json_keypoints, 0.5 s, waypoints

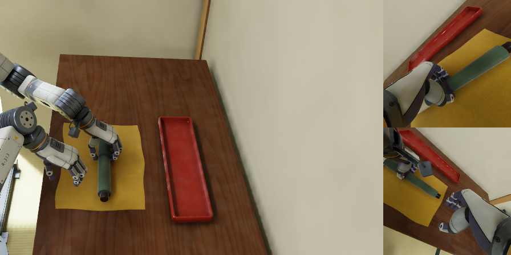R 461 -169 127, 0 0 -100, 100 -1 0, 48, tips 15 15 125, 21 79 125, 4 79 125, -12 79 122, -27 81 109. L 571 19 24, 0 0 -100, -100 2 0, 38, tips 14 -19 124, 21 -72 125, 4 -72 125, -13 -72 122, -27 -68 109. Base. Camera 553 -1137 1080, 19 77 -61, 98 -14 13
{"right": {"points": [461.5, -168.8, 247.1, 427.2, -168.6, 127.1, 495.7, -169.2, 127.1], "thumb": [15.1, 15.2, 124.6], "index": [21.0, 78.6, 125.5], "middle": [4.0, 78.7, 125.2], "ring": [-12.4, 78.7, 121.7], "little": [-27.4, 80.9, 109.2]}, "left": {"points": [571.4, 19.8, 144.2, 542.4, 20.1, 24.2, 600.4, 18.7, 24.2], "thumb": [14.2, -19.2, 124.3], "index": [20.7, -72.3, 125.2], "middle": [3.9, -72.2, 124.9], "ring": [-12.8, -72.0, 121.6], "little": [-27.4, -68.2, 109.5]}, "base": [0.0, 0.0, 0.000]}

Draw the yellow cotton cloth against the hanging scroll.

{"right": {"points": [461.5, -168.8, 247.1, 427.1, -168.6, 127.2, 495.8, -169.2, 127.1], "thumb": [15.3, 14.9, 124.6], "index": [21.0, 78.7, 125.9], "middle": [4.1, 78.8, 125.2], "ring": [-12.5, 78.6, 121.7], "little": [-27.4, 80.8, 109.2]}, "left": {"points": [571.3, 19.7, 145.1, 536.7, 20.2, 25.1, 605.9, 18.6, 25.2], "thumb": [14.7, -14.1, 124.3], "index": [20.7, -78.7, 125.2], "middle": [3.9, -78.4, 124.9], "ring": [-12.8, -79.0, 121.6], "little": [-27.4, -80.7, 109.5]}, "base": [0.0, 0.2, 0.000]}
